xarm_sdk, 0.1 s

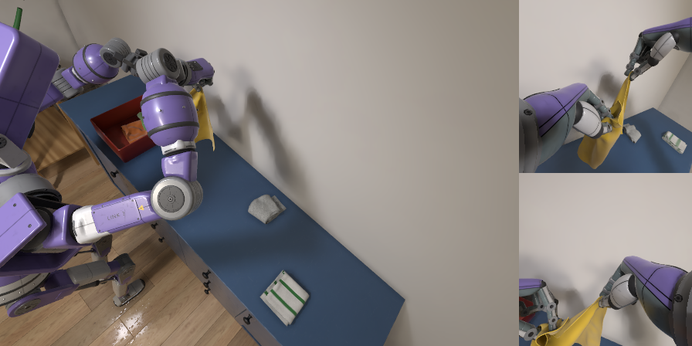R 592 -107 459, 28 19 -94, 96 -4 27, 0, tips 12 37 126, 17 50 125, 6 45 63, -10 43 55. L 549 -29 365, -14 -76 -63, -95 29 -15, 1, tips 14 -40 124, 25 -56 126, 8 -56 127, -10 -42 58. Base. Camera 180 -614 1000, 49 26 -83, 67 -73 16
right.set_servo_cartesian([592.4, -106.9, 459.3, 163.8, -10.9, 90.9])
right.set_gripper_position(0)
right.move_thumb(12.4, 37.1, 125.8)
right.move_index(17.2, 50.3, 125.4)
right.move_middle(6.4, 44.7, 62.8)
right.move_ring(-9.9, 42.8, 55.5)
left.set_servo_cartesian([549.3, -29.2, 364.5, -166.8, -49.7, -117.3])
left.set_gripper_position(5)
left.move_thumb(14.3, -40.4, 123.8)
left.move_index(24.7, -55.6, 126.0)
left.move_middle(7.8, -56.3, 126.9)
left.move_ring(-10.2, -42.3, 57.9)
base.move(0.0, 0.0, 0.0)

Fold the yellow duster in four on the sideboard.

right.set_servo_cartesian([593.1, -108.7, 462.0, 163.6, -11.2, 90.8])
right.move_thumb(17.2, 65.7, 114.8)
right.move_index(21.1, 27.6, 114.6)
right.move_middle(6.4, 43.9, 63.4)
right.move_ring(-9.9, 42.7, 55.7)
left.set_servo_cartesian([550.2, -30.0, 363.6, -167.4, -49.3, -116.9])
left.set_gripper_position(249)
left.move_thumb(15.1, -23.0, 124.4)
left.move_index(24.2, -68.3, 125.0)
left.move_middle(6.8, -70.8, 125.7)
left.move_ring(-10.3, -40.4, 65.9)
base.move(0.2, 0.0, 0.0)
